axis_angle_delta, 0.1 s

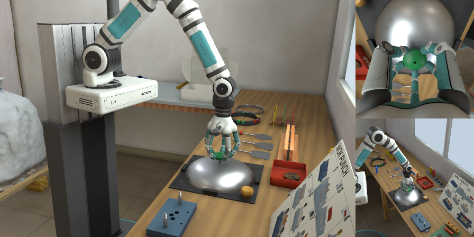R 517 139 88, 0 0 -100, -79 62 0, 51, tips 0 -33 146, 32 -11 146, 20 27 146, -19 27 145, -31 -10 145. Base. Camera 1032 -853 578, -55 78 -31, 81 58 1

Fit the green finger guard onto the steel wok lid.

position: 0.0 0.0 -0.3; gripper: 3.6; thumb: 0.0 1.7 -0.7; index: -2.3 0.6 -1.1; middle: -1.4 -2.0 -1.0; ring: 1.3 -1.8 -0.9; little: 2.1 0.6 -0.9
base: 0.0 0.0 0.0
